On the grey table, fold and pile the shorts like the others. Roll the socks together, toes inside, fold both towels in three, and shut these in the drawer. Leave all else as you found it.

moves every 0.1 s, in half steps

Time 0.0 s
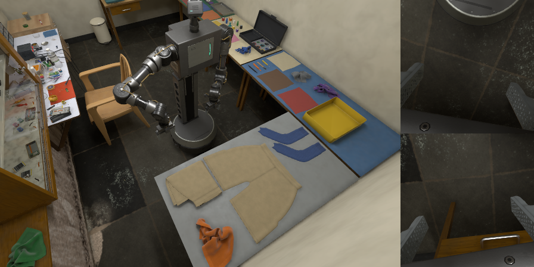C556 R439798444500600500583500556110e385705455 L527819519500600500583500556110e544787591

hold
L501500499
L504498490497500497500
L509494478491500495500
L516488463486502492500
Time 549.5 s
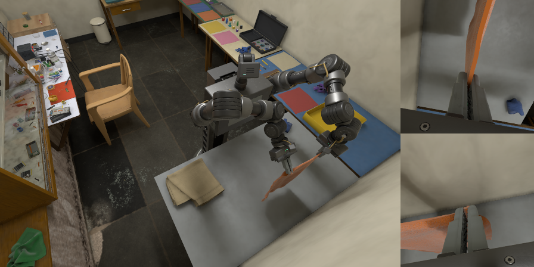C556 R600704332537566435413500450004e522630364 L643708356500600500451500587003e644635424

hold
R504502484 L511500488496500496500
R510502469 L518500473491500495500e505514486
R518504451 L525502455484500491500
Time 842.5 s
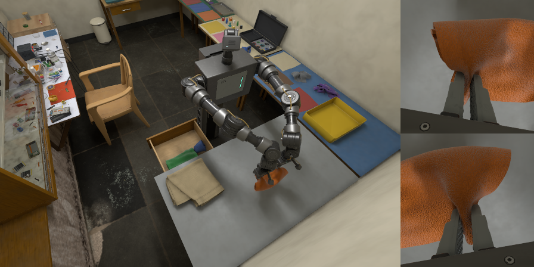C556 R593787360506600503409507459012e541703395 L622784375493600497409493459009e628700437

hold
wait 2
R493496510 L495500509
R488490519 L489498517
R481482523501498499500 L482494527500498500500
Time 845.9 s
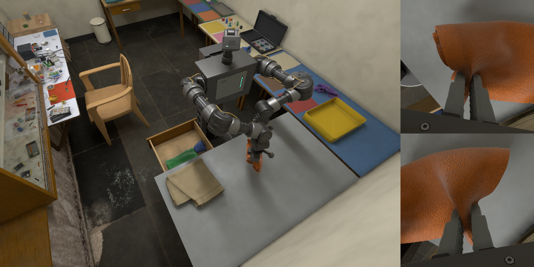C556 R581776385501600507479507402012e523684387 L586776418498600493479493402008e639683444

R496500521500478500500 L472500523500478500500
R496500521500478500500 L472500523500480500500
R495498523500478500500e500500500 L472500523500480500500
R496498521500478500500 L474500522500478500500e471490492
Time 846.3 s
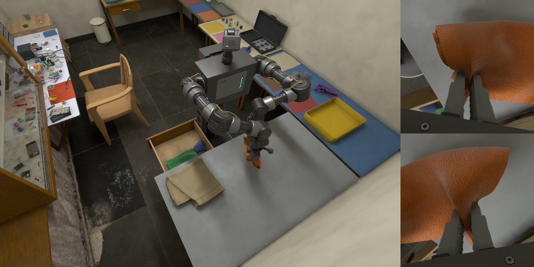C556 R580776389500600507493507400012e523683387 L580776422499600493493493400008e635684442

R495500523500478500500 L474500522500478500500e466472495
R497500524500478500500 L474500522500478500500
R497500524500478500500 L471498522500478500500
R497498524500478500500 L472498521500478500500
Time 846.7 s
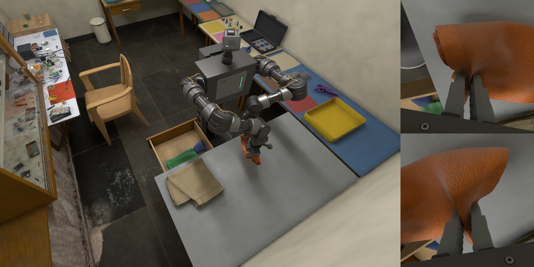C556 R579776394499600507508507401012e523683388 L575776426500600493508493401008e628680441

R497498524500478500500 L474500519500480500500
R497500524500478500500 L474500519500480500500
R497500524500478500500 L474500519500480500500
R496500521500482500500 L479500516500482500500
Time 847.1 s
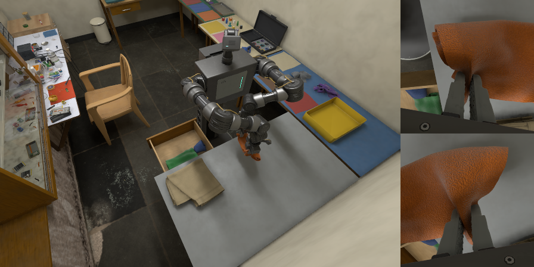C556 R579776399498600507522507403012e524682388 L569776430501600493522493403008e623681439

R498498514500486500500 L486500512500486500500
R499500510 L492500506
hold
R500500500
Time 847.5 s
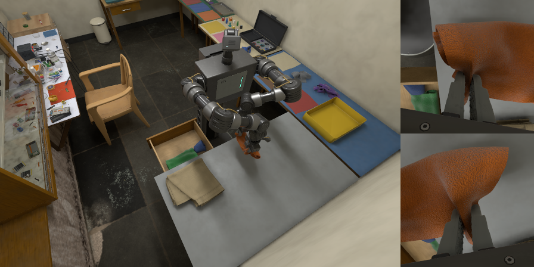C556 R578776401498600507528507404012e524681389 L567776432502600493528493404008e621681439

hold
hold
hold
hold
B500500498
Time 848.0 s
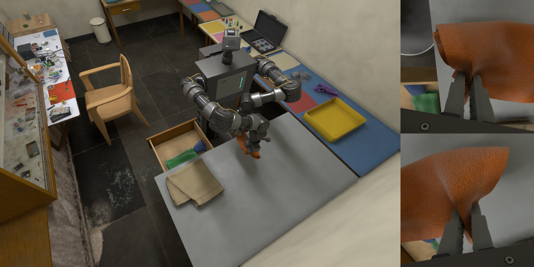C556 R578776401498600507527507404012e524681389 L567776432502600493527493404008e621681439

B500500493
B500500485
B500500477
R497500500 B500500469
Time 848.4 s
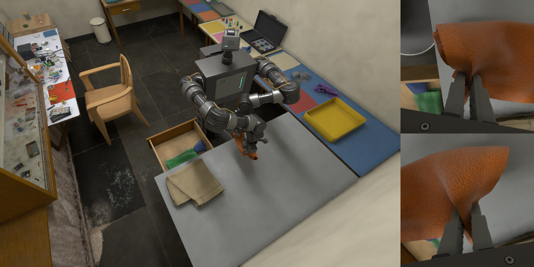C556 R574776399498600507524507403012e519681389 L564776431501600493524493403008e618681435

B500500462
B500500455
B500500449
R497498500 B500500442
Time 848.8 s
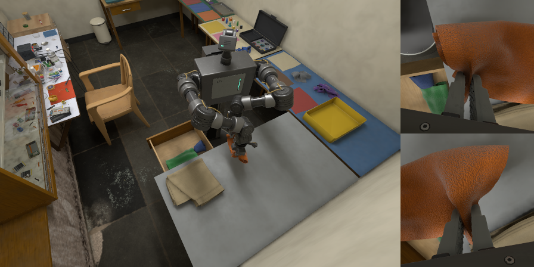C556 R555776395499600507509507401012e502681392 L550776427500600493509493401008e606681425

R497498500500502500500 L497500500500502500500 B500500437
R497500500500504500500 B500500432
B500500428
L499498501 B500500425
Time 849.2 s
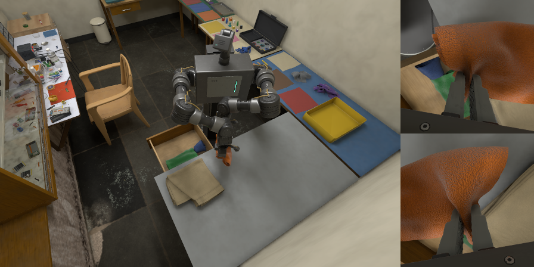C556 R529776393501600507488507401012e478681401 L531776425499600493488493401008e586681412

B500500421
B500500419
R499498501 B500500418
L500500503500502500500 B500500417
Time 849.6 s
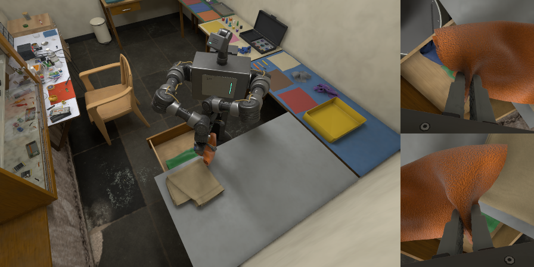C556 R499776398502600507463507407012e451681419 L509776429497600494464493407008e560681403

B500500418
B500500419
B500500420
B500500422
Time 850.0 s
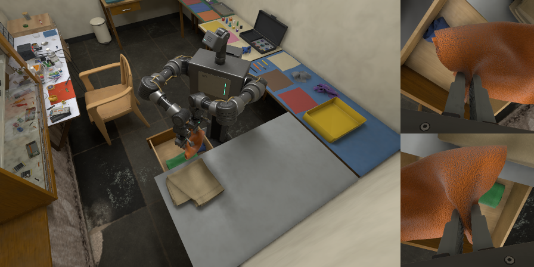C556 R475776409504600506444507417012e430681442 L491776437496600495444493417008e531681400

B500500425
B500500430
B500500434
B500500439
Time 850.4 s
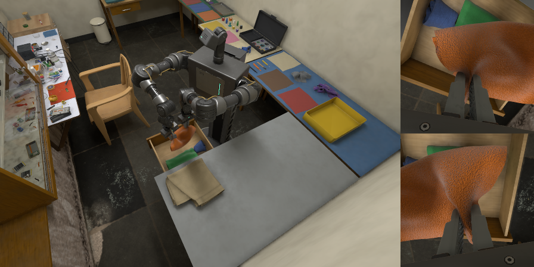C556 R451776426505600505426507433011e417681466 L474776450495600496426493433008e506681404

B500500444
R501500499 L501500499 B500500451
B500500458
B500500465
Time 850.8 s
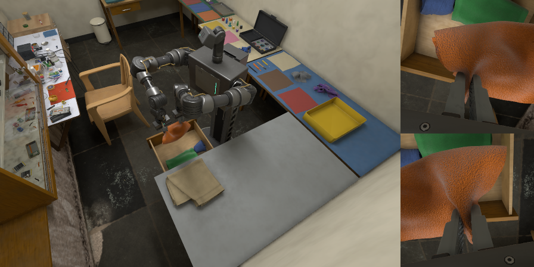C556 R439776439506600504417507444011e411681485 L465776459494600496417493445008e489681409

B500500472
L501498499 B500500480
R501500499 B500500487
R503500497
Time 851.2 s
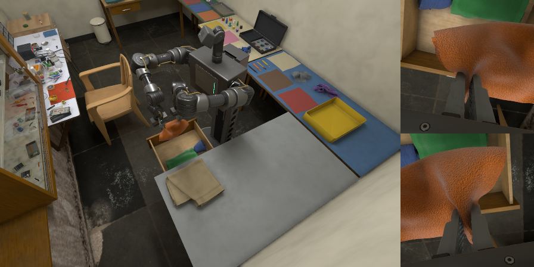C556 R435776444506600504414507449011e409681493 L462776463494600497414493449007e482681412

L501500499
hold
hold
hold
